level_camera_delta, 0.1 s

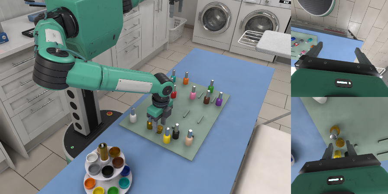R 62 672 672, 0 100 0, 66 0 75, 44. L 182 411 1346, 1 100 0, 52 0 85, 110. Base. Camera 721, 0 61 79, 100 -1 0

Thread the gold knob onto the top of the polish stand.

R500518500500500500500 L500500500 B500500500
